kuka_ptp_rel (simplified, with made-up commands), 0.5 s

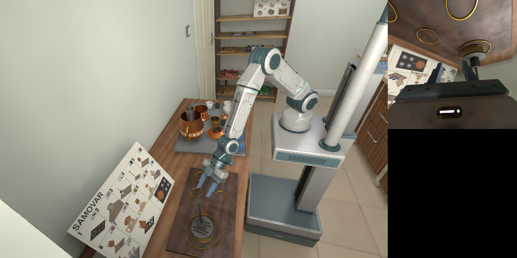R joints -40 43 13 108 10 -11 -21, 456 498 117, 36 55 -76, -84 55 0, 48. Torso joints 565. Camera 304 965 827, 27 -75 -61, -96 -28 -8

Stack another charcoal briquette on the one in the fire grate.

PTP_REL {A1 16.46, A2 -4.20, A3 6.09, A4 13.00, A5 -4.29, A6 -8.02, A7 0.23}
